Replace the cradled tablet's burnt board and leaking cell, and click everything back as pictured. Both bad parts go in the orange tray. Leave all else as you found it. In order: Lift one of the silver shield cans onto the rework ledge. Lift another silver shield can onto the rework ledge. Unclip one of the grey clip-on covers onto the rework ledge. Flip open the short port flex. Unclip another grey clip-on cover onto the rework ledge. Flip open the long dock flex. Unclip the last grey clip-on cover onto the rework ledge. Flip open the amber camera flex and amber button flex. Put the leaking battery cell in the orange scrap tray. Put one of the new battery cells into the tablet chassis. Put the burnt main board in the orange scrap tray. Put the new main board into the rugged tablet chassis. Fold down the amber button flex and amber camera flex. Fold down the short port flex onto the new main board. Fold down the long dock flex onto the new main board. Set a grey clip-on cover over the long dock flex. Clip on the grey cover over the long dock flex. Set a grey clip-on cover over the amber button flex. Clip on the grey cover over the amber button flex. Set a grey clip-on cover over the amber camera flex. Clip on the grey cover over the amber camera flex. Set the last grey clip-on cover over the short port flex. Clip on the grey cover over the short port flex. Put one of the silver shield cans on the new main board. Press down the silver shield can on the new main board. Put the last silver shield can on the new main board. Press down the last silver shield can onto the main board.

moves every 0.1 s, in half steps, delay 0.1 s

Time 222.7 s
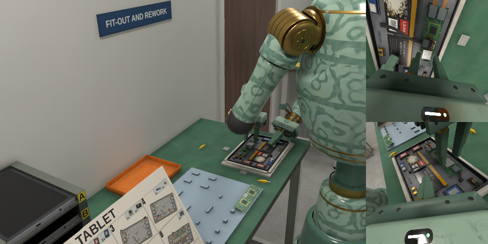C525 R578671560428549451444500583000e672611553 L562671568500600500416500555031e539614499

hold
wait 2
L498510499
L498518499
L498518499
L500512500
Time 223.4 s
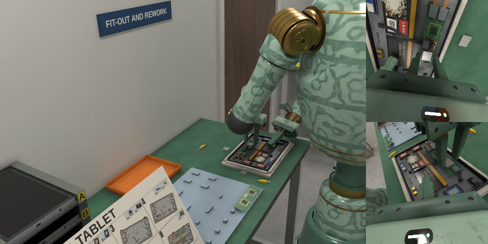C525 R578671560428549451444500583000e672611553 L561673567500600500416500555031e539614499

L500506500
hold
hold
L500500500500500500496
hold
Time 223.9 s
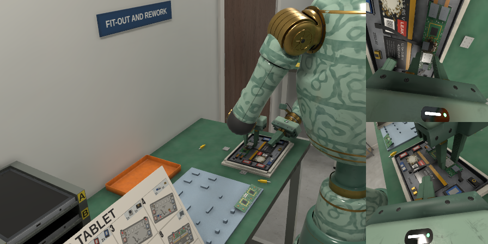C525 R578671560428549451444500583000e672611553 L561674567500600500417500555028e539614499

L500500500500500500497
hold
L500500500500500500493
hold
L500498500
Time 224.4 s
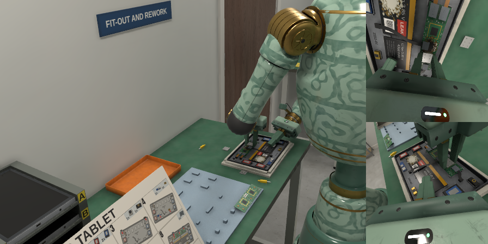C525 R578671560428549451444500583000e672611553 L561674567500600500417500555023e539614499

L500492500
L500484500
L500484500
L497488500
hold
L500498500
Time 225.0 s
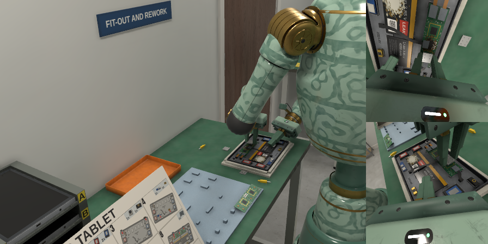C525 R578671560428549451444500583000e672611553 L561671567500600500417500555023e538614499

hold
hold
L489494514500500500508
L474490533
L457492553
L445500566
